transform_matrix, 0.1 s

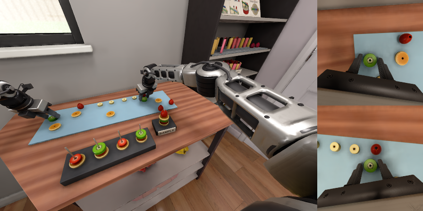R 690 -146 31, 40 14 -91, 35 -94 1, 45. L 682 333 31, 40 -12 -91, -28 -96 0, 45. Base. Camera 122 -31 387, 75 -28 -59, -35 -94 0
right matrix: 0.850 0.348 0.396 0.690 0.318 -0.938 0.140 -0.146 0.420 0.007 -0.907 0.031; gripper: 0.045
left matrix: 0.872 -0.276 0.405 0.682 -0.249 -0.961 -0.121 0.333 0.423 0.005 -0.906 0.031; gripper: 0.045
base: 0.000 0.000 0.000

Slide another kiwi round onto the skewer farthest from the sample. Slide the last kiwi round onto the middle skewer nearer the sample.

right matrix: 0.849 0.348 0.397 0.689 0.318 -0.938 0.140 -0.146 0.421 0.008 -0.907 0.026
left matrix: 0.872 -0.276 0.405 0.682 -0.248 -0.961 -0.121 0.334 0.423 0.005 -0.906 0.026
